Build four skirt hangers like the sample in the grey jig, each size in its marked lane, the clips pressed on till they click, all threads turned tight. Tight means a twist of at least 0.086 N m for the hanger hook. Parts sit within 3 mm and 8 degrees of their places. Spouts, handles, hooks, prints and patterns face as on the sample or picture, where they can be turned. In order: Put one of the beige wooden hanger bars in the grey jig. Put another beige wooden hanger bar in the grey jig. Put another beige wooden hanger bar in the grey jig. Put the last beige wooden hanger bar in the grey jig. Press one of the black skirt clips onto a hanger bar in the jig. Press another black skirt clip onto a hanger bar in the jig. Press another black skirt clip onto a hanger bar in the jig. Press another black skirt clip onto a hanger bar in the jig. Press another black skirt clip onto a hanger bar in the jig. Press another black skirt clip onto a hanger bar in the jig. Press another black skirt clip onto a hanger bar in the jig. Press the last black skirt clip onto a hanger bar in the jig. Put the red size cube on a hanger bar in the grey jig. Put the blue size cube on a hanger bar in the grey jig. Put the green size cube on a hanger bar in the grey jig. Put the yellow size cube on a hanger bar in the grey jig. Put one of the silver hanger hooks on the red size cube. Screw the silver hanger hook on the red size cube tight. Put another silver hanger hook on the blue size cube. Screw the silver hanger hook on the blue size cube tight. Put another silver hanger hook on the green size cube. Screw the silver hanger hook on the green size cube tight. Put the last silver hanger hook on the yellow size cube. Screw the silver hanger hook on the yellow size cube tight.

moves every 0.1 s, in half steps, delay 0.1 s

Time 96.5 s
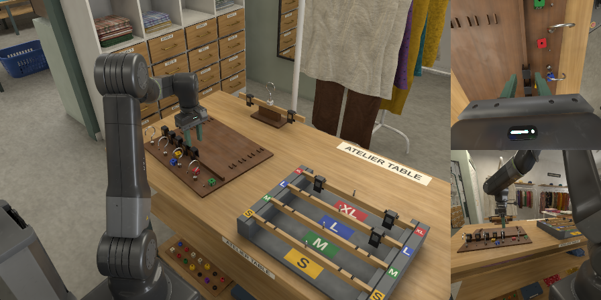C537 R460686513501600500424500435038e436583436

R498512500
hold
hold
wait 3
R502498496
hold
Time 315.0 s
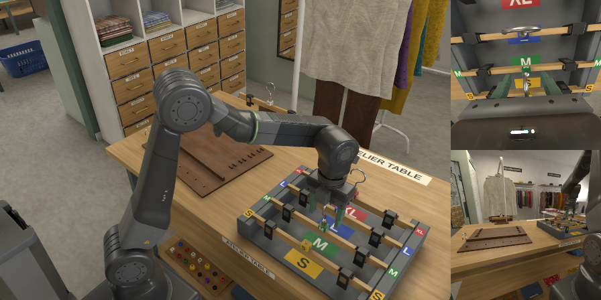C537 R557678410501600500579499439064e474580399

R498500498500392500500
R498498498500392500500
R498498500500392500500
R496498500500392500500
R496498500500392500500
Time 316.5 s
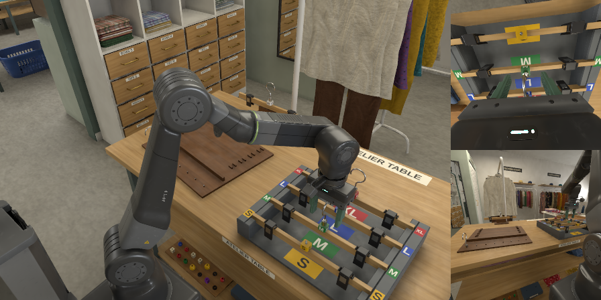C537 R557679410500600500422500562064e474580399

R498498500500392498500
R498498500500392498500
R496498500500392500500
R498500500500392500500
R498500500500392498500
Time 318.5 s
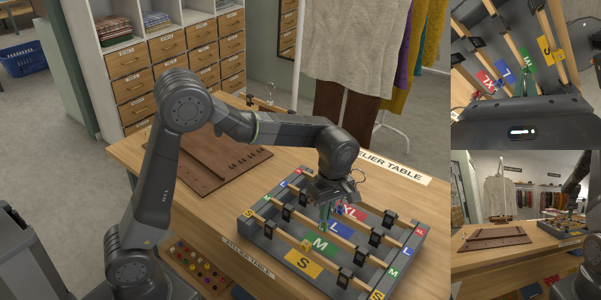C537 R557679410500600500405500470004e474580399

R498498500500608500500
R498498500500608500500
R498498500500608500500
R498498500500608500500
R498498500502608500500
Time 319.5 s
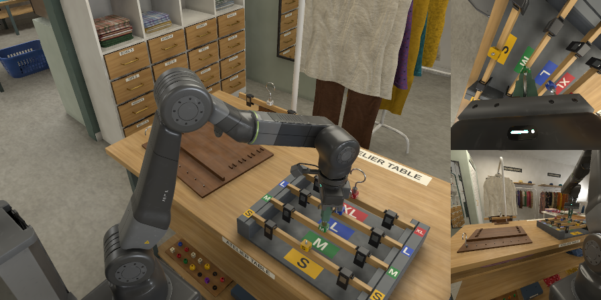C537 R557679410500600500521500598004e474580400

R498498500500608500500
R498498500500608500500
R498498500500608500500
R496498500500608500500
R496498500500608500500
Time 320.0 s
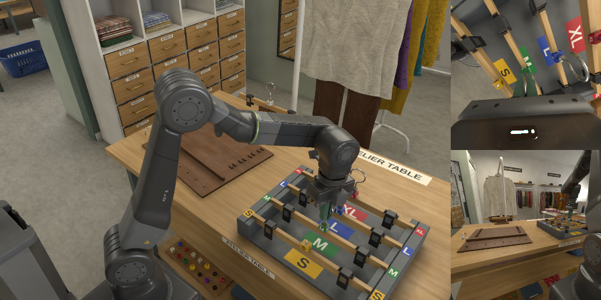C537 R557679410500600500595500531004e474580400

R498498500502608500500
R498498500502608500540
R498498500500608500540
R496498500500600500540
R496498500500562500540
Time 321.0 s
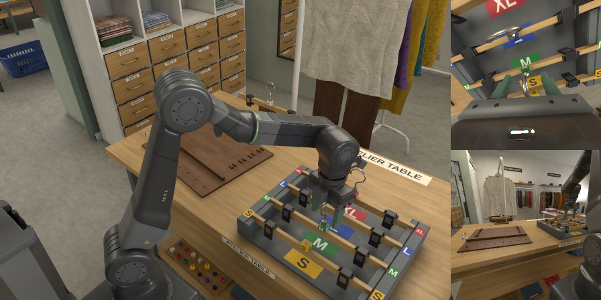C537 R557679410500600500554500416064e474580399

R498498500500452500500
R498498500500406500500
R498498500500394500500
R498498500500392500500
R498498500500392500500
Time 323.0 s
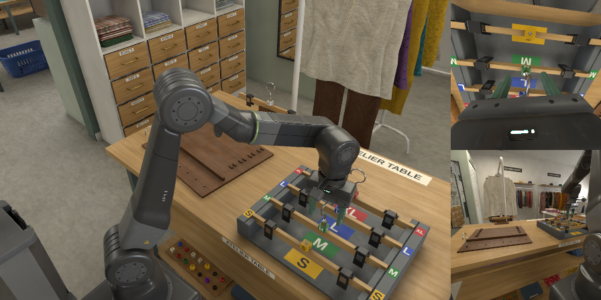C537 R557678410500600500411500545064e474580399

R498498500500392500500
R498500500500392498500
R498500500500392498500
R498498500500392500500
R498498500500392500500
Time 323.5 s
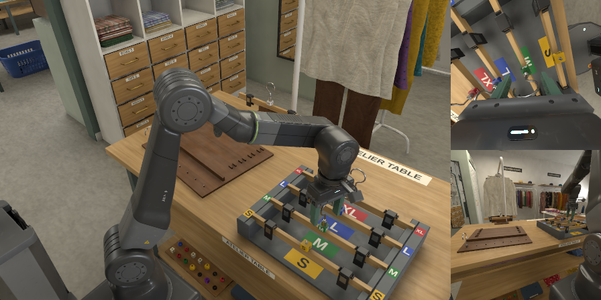C537 R557679410501600500416500445064e474580399

R498498500500392500460
R496498500500392500460
R496498500500400500460
R498498500500438500500
R498498500500478500460
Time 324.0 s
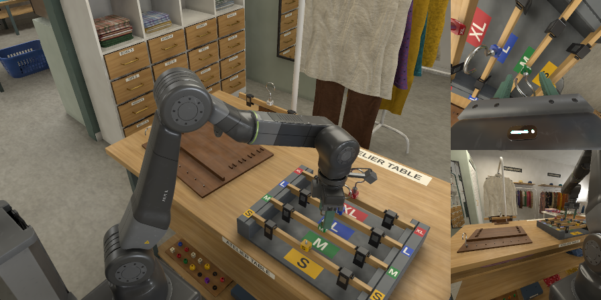C537 R557679410500600500502500400045e474580399

R498498500500496500476
R498498500500508500500
R498498500500544500500
R498498500500582498500
R498498500500596498500
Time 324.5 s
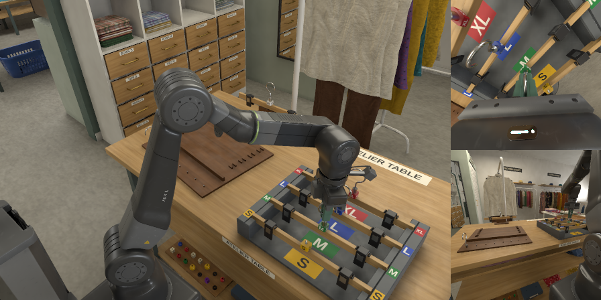C537 R557678410500600500498500400004e474580400

R498498500500598500500
R498498500500600500500
R496498500500600500500
R496498500500600500500
R498498500500600500500
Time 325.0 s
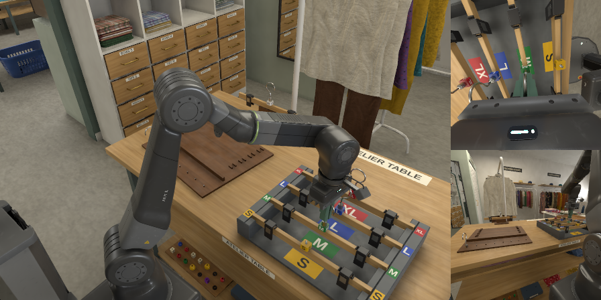C537 R557679410500600500418500443004e474580399

R498498500500600500500
R498498500500600500500
R498498500500600500500
R498498500500600500500
R498498500500600500500
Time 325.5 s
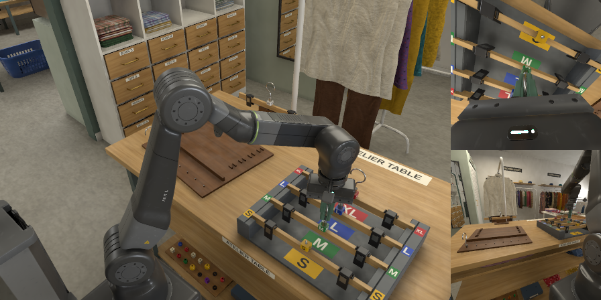C537 R557679410500600500407500535004e474580399

R496498500500600500500
R496498500500600500500
R498498500500600500500
R498498500500600500500
R498498500502600500500
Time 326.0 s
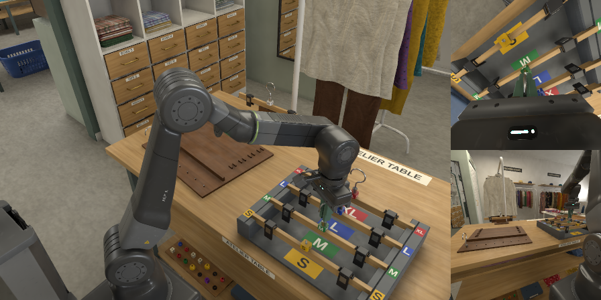C537 R557679410500600500476500597004e474580400

R498498500502598500500
R498498500500596500500
R496498500500582500500
R496498500502560500500
R498498500502534500500
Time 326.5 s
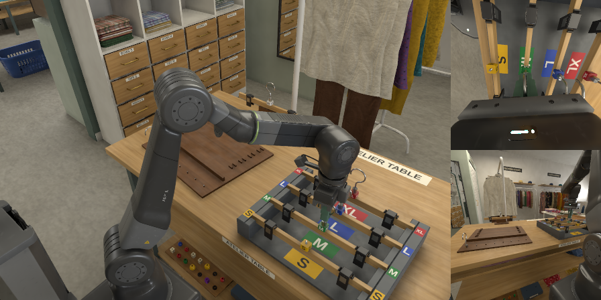C537 R557679410500600500560500580004e474580399

R498498500
R498498500500504500500
hold
R498498500500502500528
hold
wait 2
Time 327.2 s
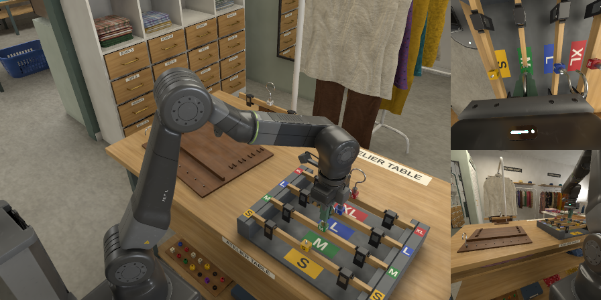C537 R557679410500600500570500571004e474580399

hold
hold
hold
hold
R496478500
R496454500
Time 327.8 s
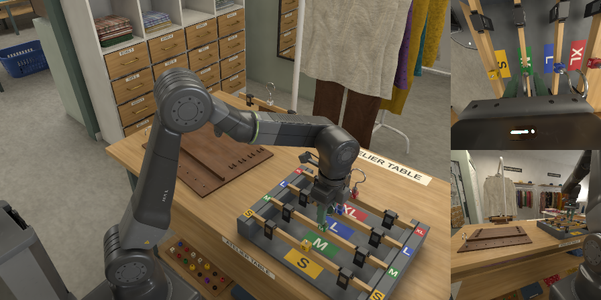C537 R557678410500600500571500570032e474580399

R494426502500496500500
R492406508500490500500
R478402518500484500500
R462410532500480500500
R442434550500478500500
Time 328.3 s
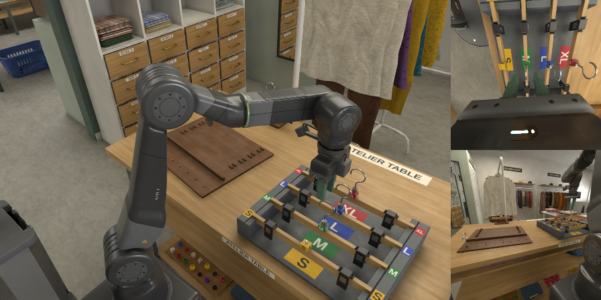C537 R554656413500600500564500577032e466577398

R428460562500478500500
R422484568500480500500
R420502572500480500500
R420510572500478500500
R420510572502478500500
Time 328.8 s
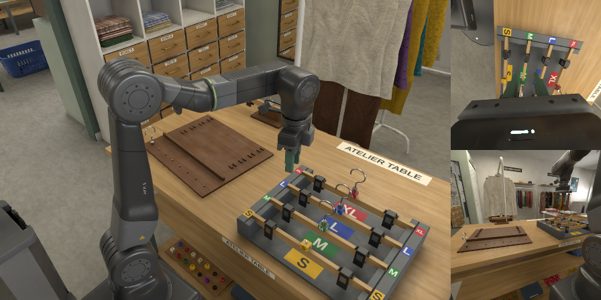C537 R534649431501600500547500588032e451573397

R420510570502478502500
R420510570500478502500
R420510572500480500500
R420510572502480500500
R420512570502478500500
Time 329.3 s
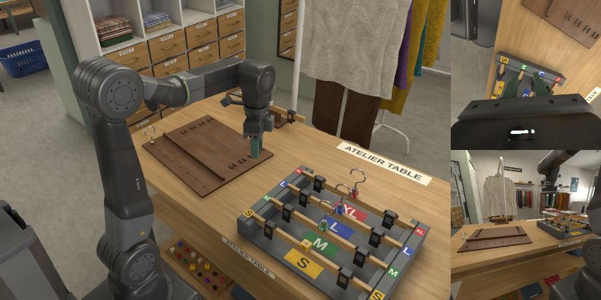C537 R512652451501600500528500596032e441571396

R420512570500478500500
R420510570500480502500
R422510572502480502500
R422510572502478502500
R420512572500478500500
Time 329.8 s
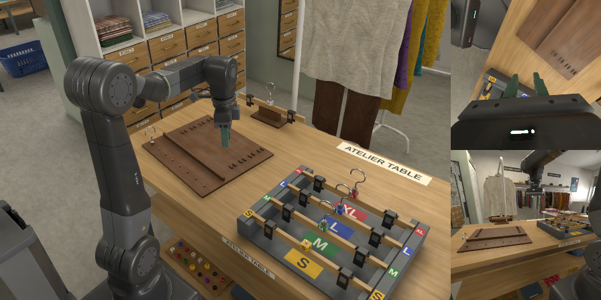C537 R490656471501600500508500600032e437571399

R420512572500478500500
R422510572502478502500
R422510570502480502500
R422512570500480500500
R422512572500478500500
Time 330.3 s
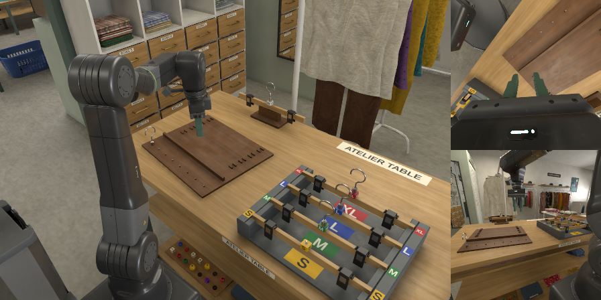C537 R468659491501600500487500599032e435572408

R422510572502478502500
R422510570502480502500
R422510570500480500500
R422510570500478500500
R422512570502478502500
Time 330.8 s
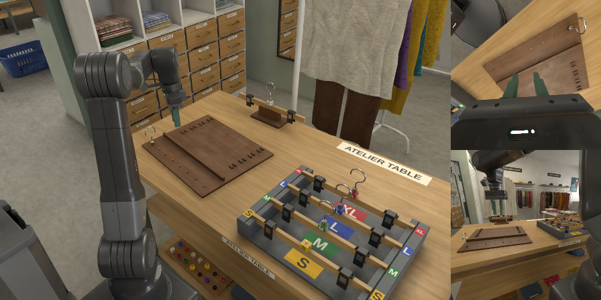C537 R445662511501600499467501594032e431577423

R422512570502478502500
R422512570502478500500
R424516568500480500500
R428522564500480502500
R438532556502480502500
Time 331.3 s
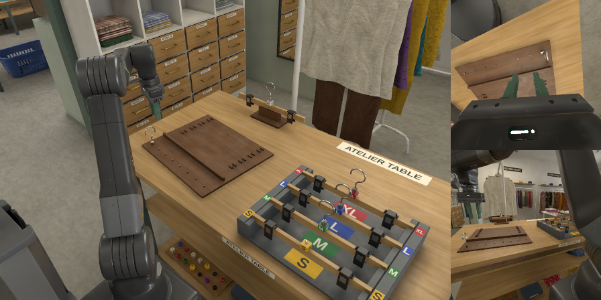C537 R424667531501600499448501585032e422585440

R450542544502482500500
R464546528500486500500
R480546516500490502500
R492536506502492502500
R498524500502494500500
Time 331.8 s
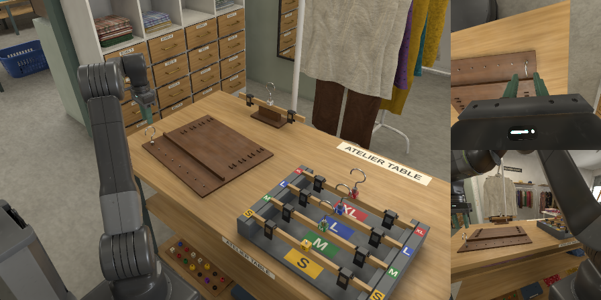C537 R413679541500600500437500577032e416594452

R500510498
R500502498
hold
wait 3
R502496494
R504496494
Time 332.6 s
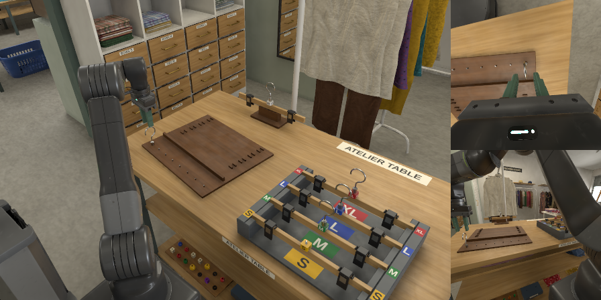C537 R413681541500600500435500576032e416595453

hold
R500500498
hold
R500500498
R500512498
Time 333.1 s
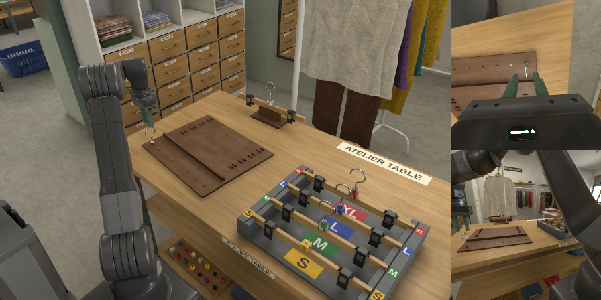C537 R413681541500600500435500576032e416595452

R500530498
R500546498
R500554498
R500552498
R500544498
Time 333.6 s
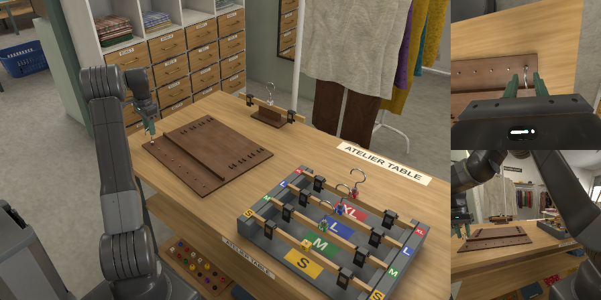C537 R413692541501600500435500576032e415597455

R500534498
R500526496
R500514496
hold
hold
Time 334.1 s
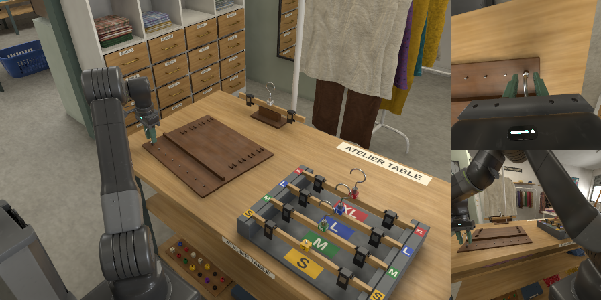C537 R413700541501600500435500576032e414600458

R500496498500500500468
hold
hold
hold
hold
hold
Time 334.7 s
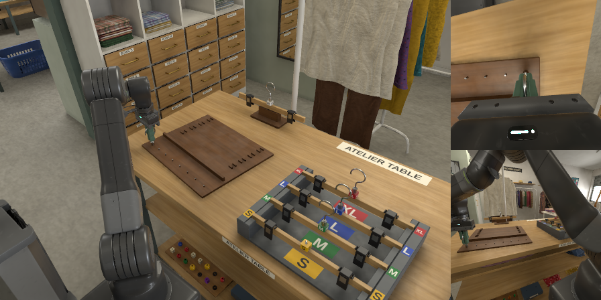C537 R413700541501600500435500576004e414600458

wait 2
R502484498
R504468494
R520466474500504500500
R540472452500506500500
R558476434500510500500
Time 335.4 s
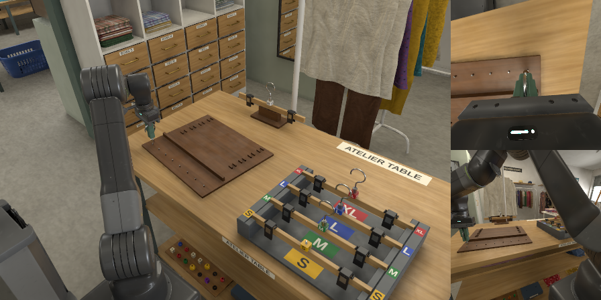C537 R415695539501600500436500577004e416597455

R570480422500514500500
R572482416500514500500
R572482416500514500500
R572484416500514500500
R572484416498514500500
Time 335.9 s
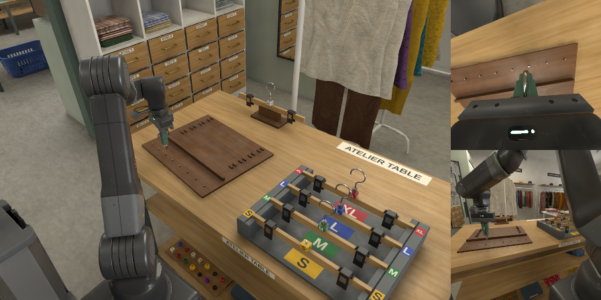C537 R433690518500600501445499584004e425584438

R572484416498514500500
R572484418500514498500
R572484418500514498500
R572484418498514500500
R572484416498514500500
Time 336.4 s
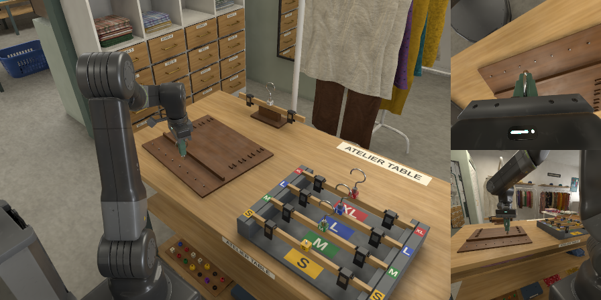C537 R453686495500600501457499590004e433576421

R572484416500514498500
R572484418500514498500
R572484418500514500500
R572486418498514500500
R574486418498514498500
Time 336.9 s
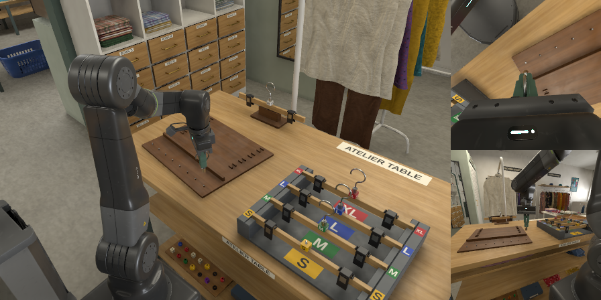C537 R473682472500600501470499595004e436572405

R574484418500512498500
R572484420500514500500
R572484420498514500500
R574484418498514498500
R574484418498514498500
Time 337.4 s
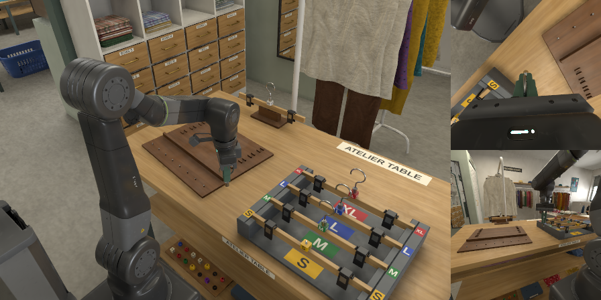C537 R493678450499600501483499599004e437571395

R574486418498514498500
R574486420498514500500
R574484420500514500500
R574484418500514498500
R574484418498514498500
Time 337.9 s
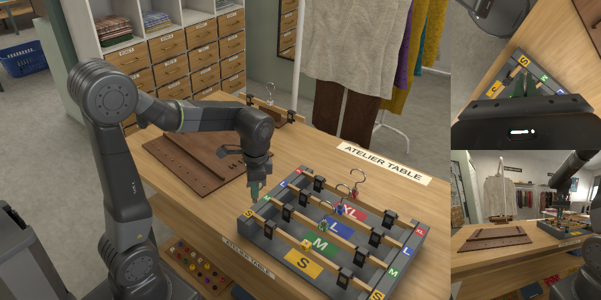C537 R513674427499600501497499600004e440571392

R574486420498514500500
R574486422498512500500
R568490426498512498500
R560494434498512498500
R550500444498510500500
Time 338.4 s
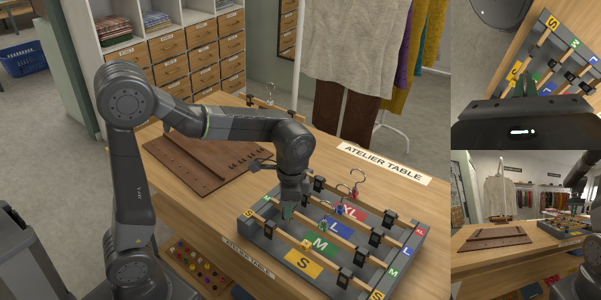C537 R533671405500600501510499600004e450572392

R540508456500508500500
R526512474
R512514486500502498500
R504508494498502498500
hold
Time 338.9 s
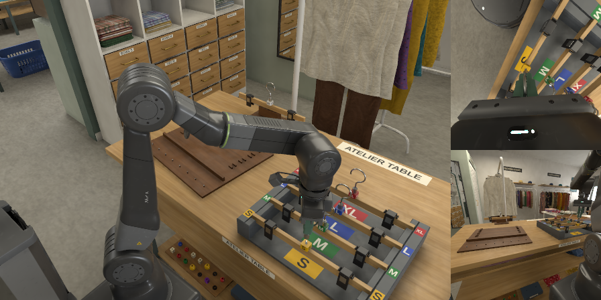C537 R543673394500600501516499599004e459574392

R498500502500500500500
hold
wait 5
R498504502
R498510502
R498514502
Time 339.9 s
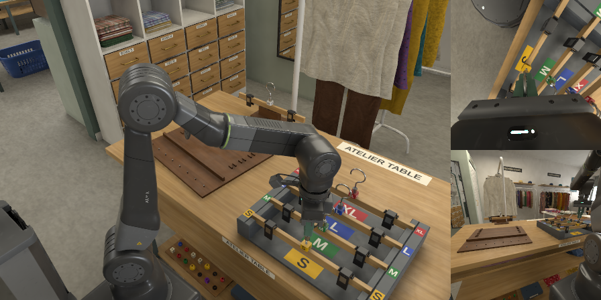C537 R543674394500600500516500599004e460574392

R498514502
R498514500
R498512500
R498506500
hold
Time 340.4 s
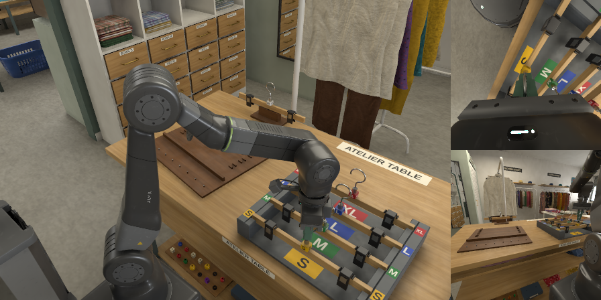C537 R543678394501600500516500599004e461575392

hold
R498504500500546500500
R498504500500594500500
R498504500500608502500
R498504500500608502500
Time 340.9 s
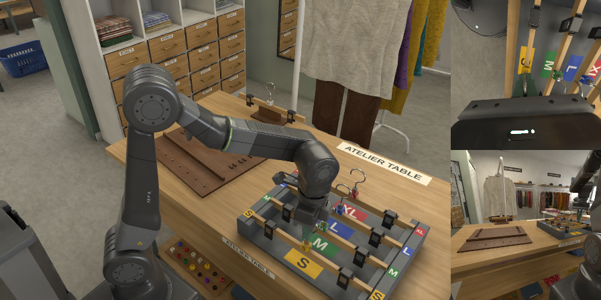C537 R543678395501600500558500582004e461575392

R498504500500610500500
R498504500502610500500
R498502500502610500500
R498502500500610502500
R498502500500610502500
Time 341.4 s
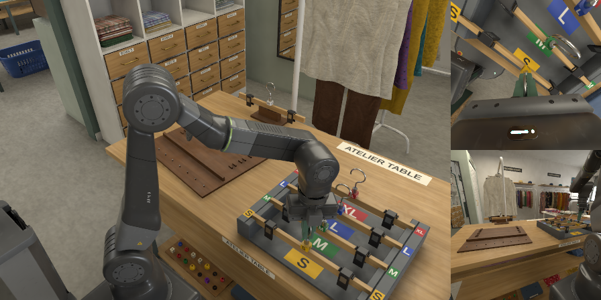C537 R543678394500600500598500481004e462575392

R498504500500610500540
R498502500500610500540
R498502500500602500540
R498502500500562500540
R498502500500522500540
